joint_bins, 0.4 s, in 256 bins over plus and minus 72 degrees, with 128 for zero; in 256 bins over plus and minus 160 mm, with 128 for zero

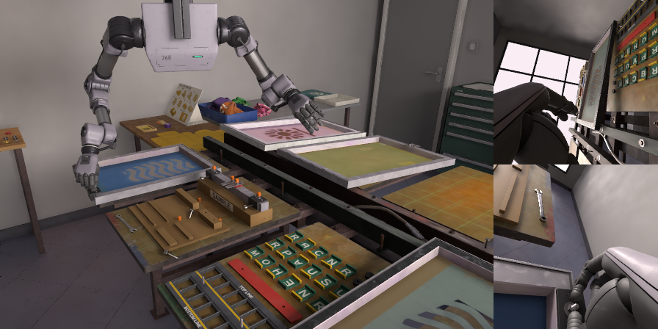R joints -49 24 115 -8 -33 40, 210 -383 37, -1 -1 -100, 98 -20 -1, 5, tips 15 32 108, 22 60 110, 5 45 68, -12 42 60, -27 39 54. L joints -24 35 132 -10 -51 4, 427 413 282, 42 53 -74, -90 36 -26, 96, tips 15 12 123, 26 -105 124, 5 -106 125, -16 -106 122, -40 -102 103. Torso joints 707. Base. Camera 1662 -145 668, -90 23 -36, 25 97 0

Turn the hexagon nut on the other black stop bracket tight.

127 161 131 218 136 25 12 128 128 128 128 128 128 128 127 131 128 127 132 128 127 131 128 128 128 128 128 128 255 128 128 128 128 128 128 128 128 128 128 128 128 128 128 128 128 128 128 128
